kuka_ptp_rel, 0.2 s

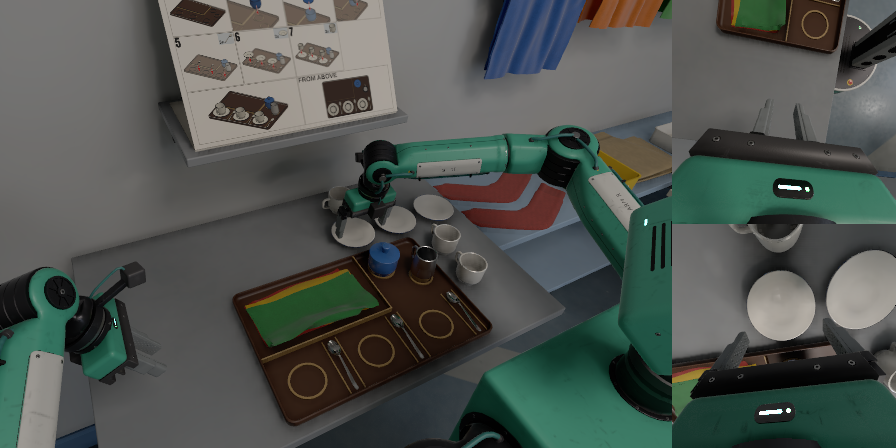R joints 103 16 -105 81 -85 76 -116, 677 -24 58, 17 0 -99, 0 -100 0, 110. L joints 71 91 -55 103 122 -96 -71, 444 487 156, 1 -49 -87, -100 0 -1, 30. Torso joints 477. Base. Camera 0 461 774, 65 -39 -65, -46 -88 8

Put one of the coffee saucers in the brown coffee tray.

R: PTP_REL {A1 -1.10, A2 -0.13, A3 -0.55, A4 -0.14, A5 -0.90, A6 -1.01, A7 0.20}
